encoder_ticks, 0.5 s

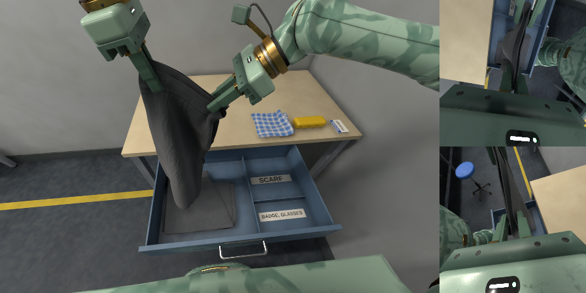R joints 100 45 -83 114 129 -60 -5, 433 -25 1163, 4 75 -66, 100 -6 0, 20. L joints 108 30 -73 99 151 -123 26, 438 84 1213, 1 -21 -98, -100 1 -1, 7. Torso joints 358. Base. Head -6 52. Camera 134 -8 1387, 62 -6 -79, -10 -100 0
3187,2554,1102,3346,3512,1368,1988,20,3279,2394,1222,3178,3767,648,2348,7,358,0,0,2048,1983,2636

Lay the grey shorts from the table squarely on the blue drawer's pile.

3176,2540,1094,3350,3480,1389,1998,20,3280,2395,1222,3178,3768,648,2348,5,358,0,0,2048,1983,2636
